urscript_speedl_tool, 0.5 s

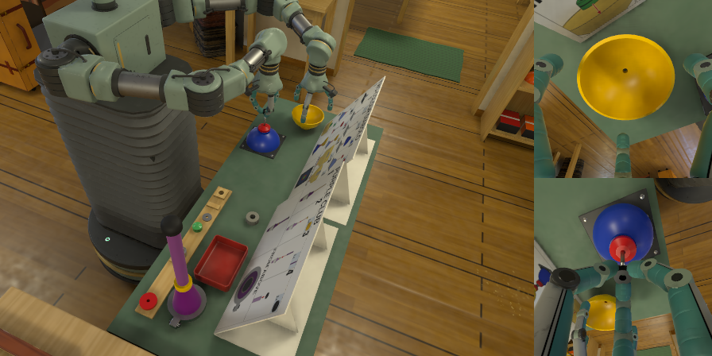R 46 772 1009, 0 100 -1, -30 1 95, 12, tips 0 -14 147, 11 7 146, -12 8 146. L 211 831 1116, 0 100 0, -38 0 -92, 133, tips 0 75 146, 64 -37 147, -64 -37 147. Base. Camera 915, 5 74 67, 100 -7 0

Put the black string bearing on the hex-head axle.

speedl(in_tool([0.001, 0.000, 0.014, 0.00, 0.00, 0.00]), a=5) # right
rq_move(254) # right
set_thumb([0.000, 0.000, 0.000]) # right
set_index([0.000, 0.000, 0.000]) # right
set_middle([0.000, 0.000, 0.000]) # right
speedl(in_tool([0.000, 0.000, 0.000, 0.00, 0.00, 0.00]), a=5) # left
rq_move(16) # left
set_thumb([0.000, 0.000, 0.000]) # left
set_index([0.000, 0.000, 0.000]) # left
set_middle([0.000, 0.000, 0.000]) # left
set_base([0.000, 0.000, 0.000])
